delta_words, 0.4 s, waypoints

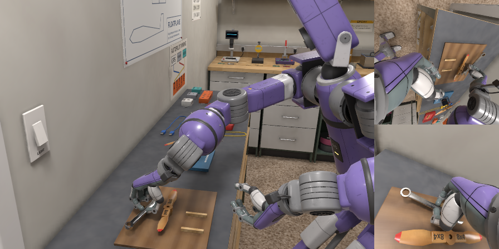R -112 558 804, -5 99 -9, -87 0 49, 2, tips 17 34 107, 19 56 108, 7 45 63, -10 43 56. L 123 434 692, -54 0 84, 0 -100 0, 30, tips 15 -24 125, 24 -69 126, 6 -69 125, -10 -40 66. Base. Camera 583, 0 35 94, 100 -1 0

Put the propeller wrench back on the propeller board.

R right 1 down 2 near 1 cw 2 close 1t501506496i500496498m500500500r500500500 L up 1 open 1t500500500r500500500 B500500500
